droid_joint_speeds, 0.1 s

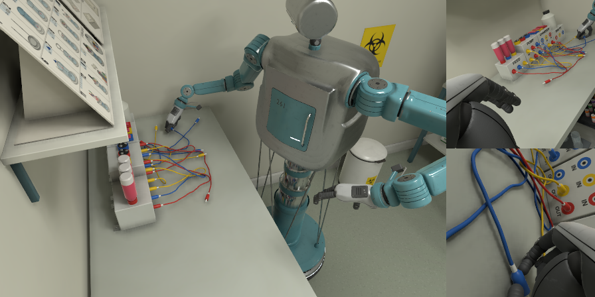R joints -23 32 39 85 68 -49 -74, 282 -604 -1, 12 -32 -94, 94 34 0, 7, tips 17 31 107, 19 61 108, 6 46 62. L joints 85 103 -96 122 133 -53 -48, 292 327 250, -18 -34 -92, -64 75 -15, 96, tips 15 12 123, 21 -106 124, 4 -106 125. Torso joints 374. Base. Camera 957 577 978, -51 -58 -64, -75 66 0

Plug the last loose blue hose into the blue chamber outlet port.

[-0.07, 0.10, 0.11, 0.12, 0.03, -0.12, 0.13, 0.84, 0.000, 0.000, 0.000, 0.001, 0.013, -0.001, 0.000, -0.002, 0.022, 0.00, 0.00, 0.00, 0.00, 0.00, 0.00, 0.00, 0.00, 0.000, 0.000, 0.000, 0.000, 0.000, 0.000, 0.000, 0.000, 0.000, 0.000, 0.000, 0.000, 0.00]
